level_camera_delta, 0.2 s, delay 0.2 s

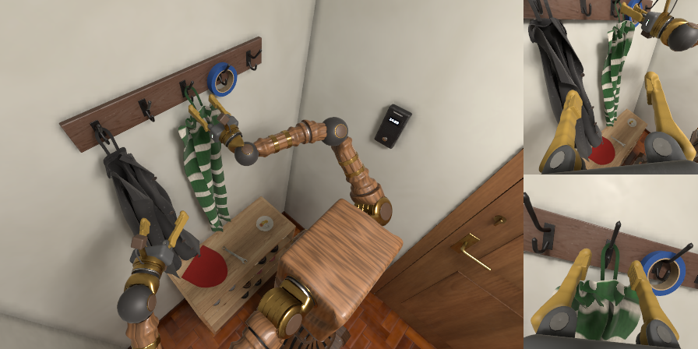R -176 519 679, -66 -31 68, 72 -1 69, 60. L -249 629 339, 1 13 99, 96 -29 3, 100. Camera 2155, 1 79 62, 100 -1 0

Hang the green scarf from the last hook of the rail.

R478500525 L500500500500500500500
